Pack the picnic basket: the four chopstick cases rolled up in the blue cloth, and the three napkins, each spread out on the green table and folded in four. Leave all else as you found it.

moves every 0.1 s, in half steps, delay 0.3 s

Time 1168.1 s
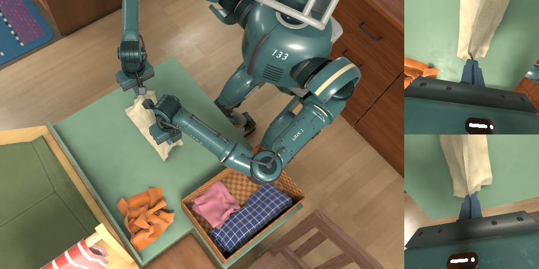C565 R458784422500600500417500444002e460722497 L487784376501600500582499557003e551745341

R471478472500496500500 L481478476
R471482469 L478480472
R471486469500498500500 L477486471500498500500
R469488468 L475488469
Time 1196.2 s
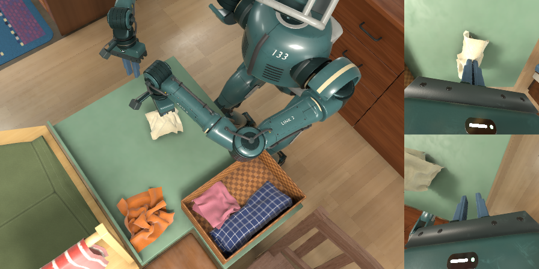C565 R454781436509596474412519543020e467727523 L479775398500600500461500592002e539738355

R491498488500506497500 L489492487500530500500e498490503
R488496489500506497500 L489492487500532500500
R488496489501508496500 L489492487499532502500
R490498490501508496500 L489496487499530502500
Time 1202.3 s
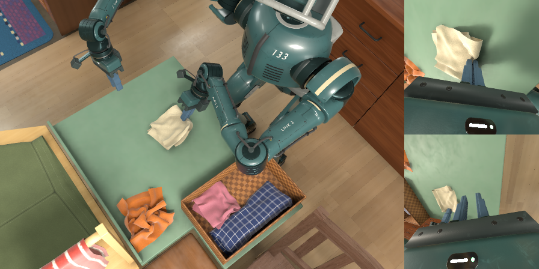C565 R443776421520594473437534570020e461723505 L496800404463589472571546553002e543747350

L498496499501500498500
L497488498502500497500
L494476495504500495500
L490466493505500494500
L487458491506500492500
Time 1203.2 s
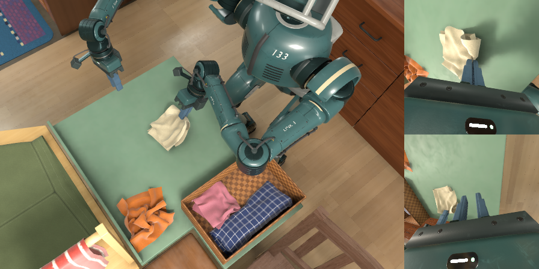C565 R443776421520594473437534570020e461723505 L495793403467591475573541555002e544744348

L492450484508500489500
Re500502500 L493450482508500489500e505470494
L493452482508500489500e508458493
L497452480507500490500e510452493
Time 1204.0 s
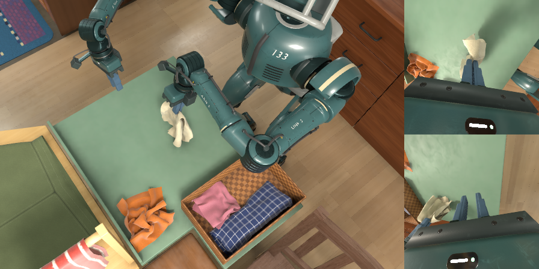C565 R443776421520594473437534570020e461723505 L491771397482598487578522559002e546731346

L515460469505500494500e523464485
L518464466505500494500e529470481
L521466461505500494500e531468481
L523468462502500494500e535472479
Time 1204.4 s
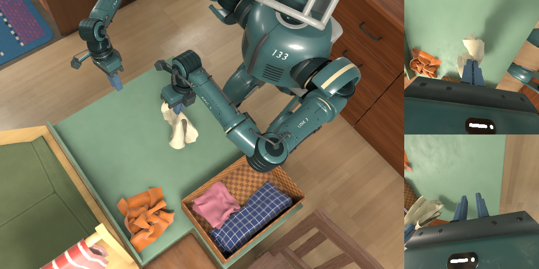C565 R443776421520594473437534570020e461723505 L493761391489599491579514559002e550723344

L524470461504500495500e533472482
L525474459504500495500e539472481
L526476457e537480480
L528480458501500496500e535490479
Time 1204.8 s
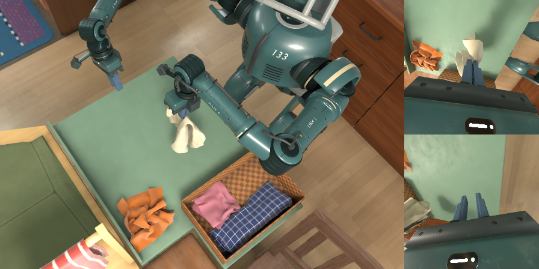C565 R443776421520594473437534570020e461723505 L497753383493600494580509560002e557717339

L529484457e540488480
L530490455e547484480
L532496456e547494477
L533498455e545502476
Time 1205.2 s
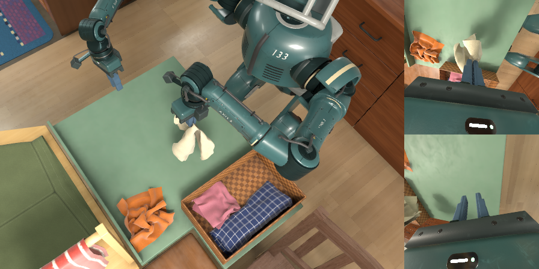C565 R443776421520594473437534570020e461723505 L503748375495600496580506560002e565713335

L533500455e544506478
L532500456
L534500458
L534500458
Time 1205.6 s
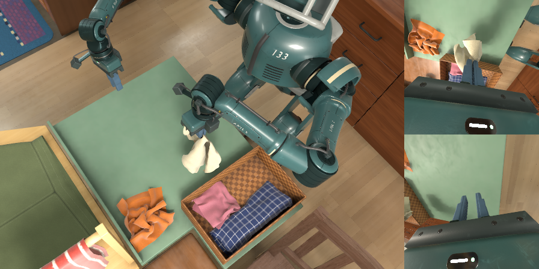C565 R443776421520594473437534570020e461723505 L510747365496600497580505560002e575711330

L533500455
L534500458
L534500458
L534500458
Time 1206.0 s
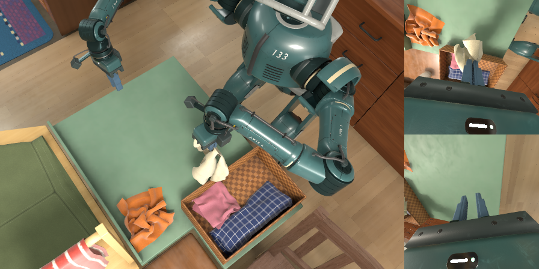C565 R443776421520594473437534570020e461723505 L518747356496600497580505560002e584714326

L534500458
L535506459e546510492
L534512460e548510493
L531524468498500503500
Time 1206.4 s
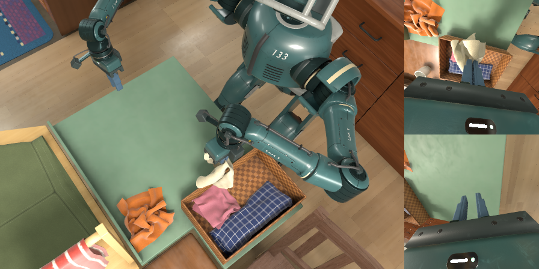C565 R443776421520594473437534570020e461723505 L525747346496600497580505560002e593717323

L525536476496500505500
L521540481498500503500
L518534486498500503500
L512526491
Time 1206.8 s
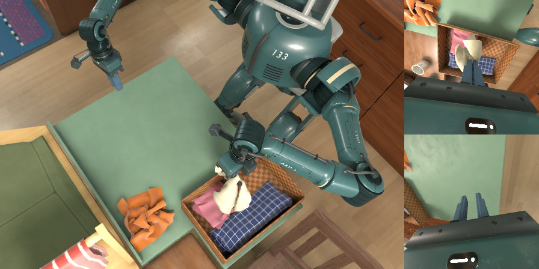C565 R443776421520594473437534570020e461723505 L532750338495600496580507560002e603719322

L506516495499500502500
hold
hold
hold
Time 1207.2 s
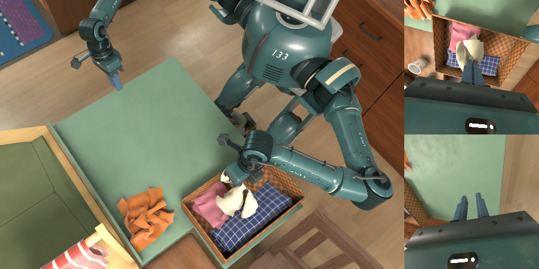C565 R443776421520594473437534570020e461723505 L536757335492600494580510560002e610724321

hold
L500500500
hold
hold
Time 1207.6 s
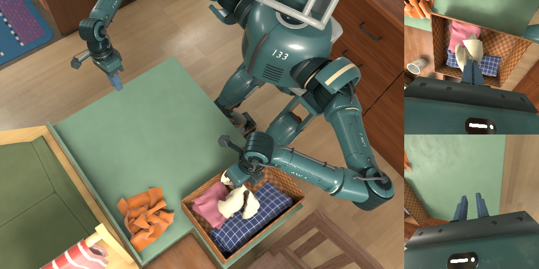C565 R443776421520594473437534570020e461723505 L536758335492599494580510560002e611724321

hold
hold
hold
hold
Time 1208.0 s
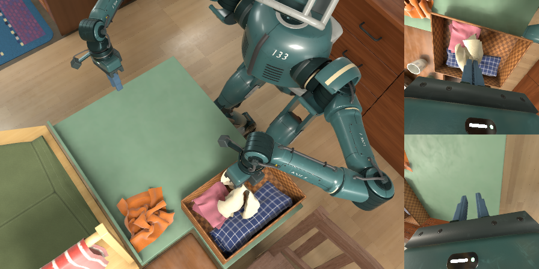C565 R443776421520594473437534570020e461723505 L536758335492599494580510560002e611724321

hold
hold
hold
hold
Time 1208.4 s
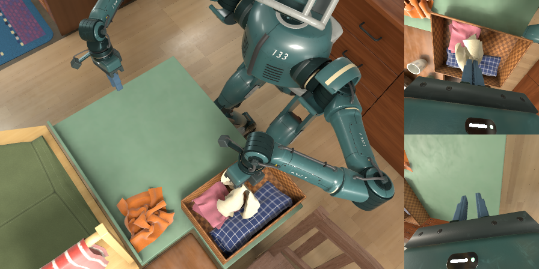C565 R443776421520594473437534570020e461723505 L536758335492599494580510560002e611724321

hold
L502504501499500502500
L502508501498500503500
L503516502496500505500
L508524503496500505500
L511530505495500506500
L513532509497500508500
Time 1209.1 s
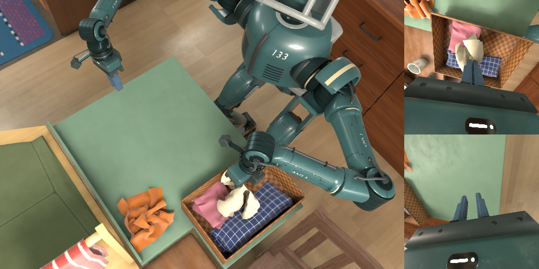C565 R443776421520594473437534570020e461723505 L537759335490599492579512560002e611725321

L515532511497500508500
L516530512495500506500
L519528514496500505500
L523526517496500505500
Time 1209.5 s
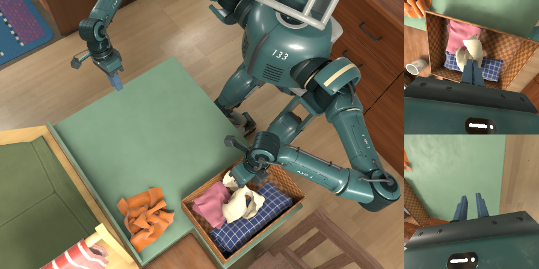C565 R443776421520594473437534570020e461723505 L539766336485598489579518559002e616728321

L524524518
L524524518499500502500
L523524517
L523526517
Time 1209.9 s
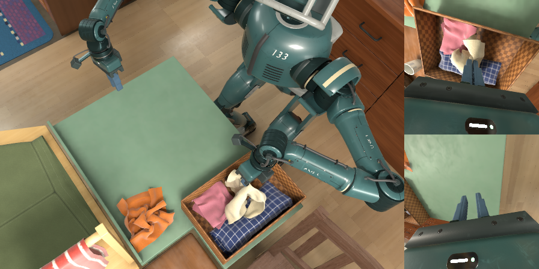C565 R443776421520594473437534570020e461723505 L543772340482597486578523559002e622731322

L523526517502500497500
L523526517504500495500
L523528517505500494500
L523528517506500492500
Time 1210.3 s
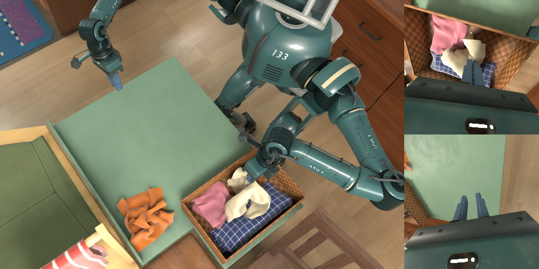C565 R443776421520594473437534570020e461723505 L548777343481597486578523559002e627733323

L521528515506500492500
L521530515506500492500
L519528514506500492500
L519530514506500492500
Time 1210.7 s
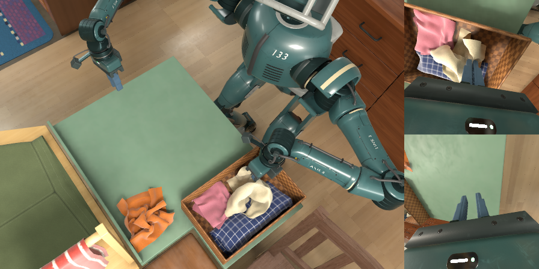C565 R443776421520594473437534570020e461723505 L553783347486598489579517559002e629735323

L518530513505500494500
L518532513505500494500
Re500500500 L516530512505500494500e500500500
L512524511505500494500
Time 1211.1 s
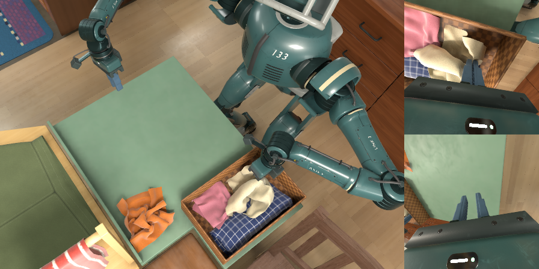C565 R443776421520594473437534570020e461723505 L557790350492599494579510560002e630736324

L507516508504502495500
L505512504
L502506501501500498500
hold
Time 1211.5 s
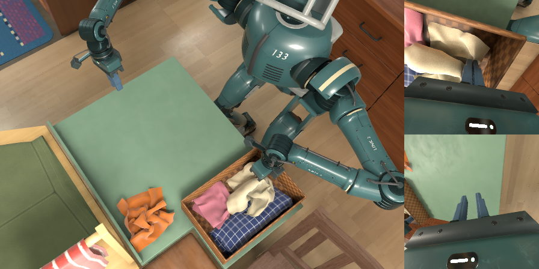C565 R443776421520594473437534570020e461723505 L560796353497600497580505560002e630737324

hold
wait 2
L498494499
L494484495499500502500
L489472492
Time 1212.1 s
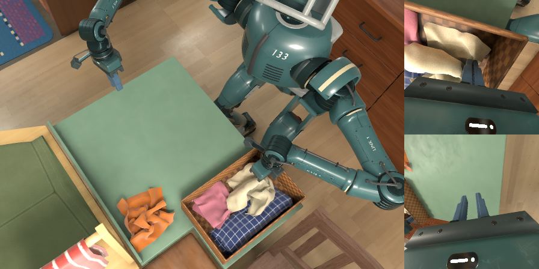C565 R443776421520594473437534570020e461723505 L560797353498600498580503560002e630738324

L484460488498500503500
L480450483
L479442482498500503500
L479440482
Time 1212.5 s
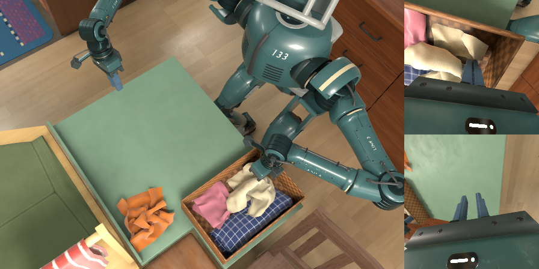C565 R443776421520594473437534570020e461723505 L559793352496600497580505560002e630737324

L479440482
L478438479
L481440479
L481438479e481472499
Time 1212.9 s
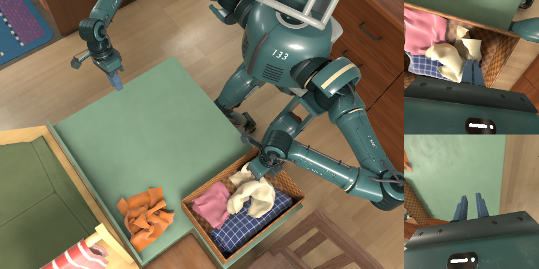C565 R443776421520594473437534570020e461723505 L554780348494600496580507560002e627734323

L483440480e481474499
L483438480e481476499
L483440480e477482498
L483440480e476478499
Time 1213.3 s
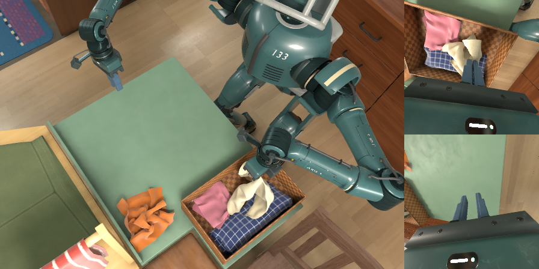C565 R443776421520594473437534570020e461723505 L550766343494600496580507560002e623729322

R500498500 L480438483
R500498500498498499500 L482438487
R502500501497496500500 L482438491
R502502501496492502500 L479436495501500498500e472458507
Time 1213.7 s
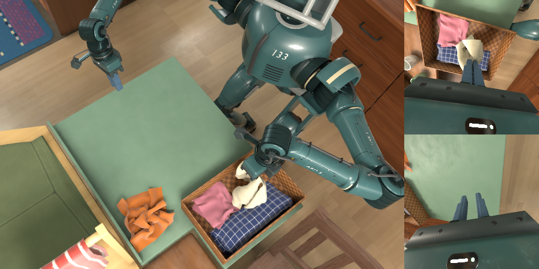C565 R443776421520594473437534570020e461723505 L547755339495600496580507560002e618724322

R503500500494490501500 L480438497e475444514
R504500501494488501500 L478438499501500498500e476440519
R506500502493484502500 L473442503502498497500e472440522
R507500500488478503500 L463460510e465442524
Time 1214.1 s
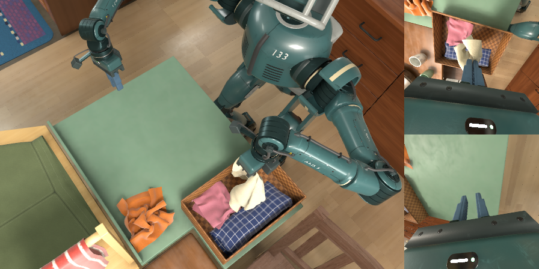C565 R443776421521594472433535566020e461724506 L542739337495600497580506560002e612717322

R507500500485474504503 L451480519500500497500e459448525
R507502500488474503500 L447494528501500498500e455462521
R506500499488476503500 L446498537501500498500
R503498500488478503500 L449500542501500498500
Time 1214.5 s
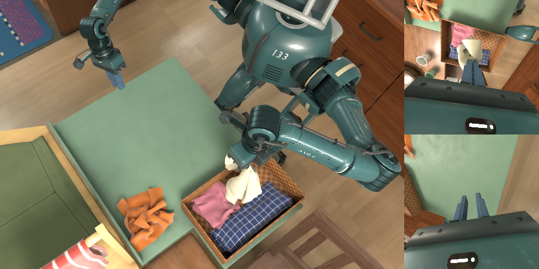C565 R445776421524592468424538553020e461725507 L536729339497600498580503560002e606704327

R503500500486478505500 L450500545
R504500501486480505500 L450502545503500500500
R504500501488480503500 L450502545e448484524
R504500501486478505503 L450500545e450482528
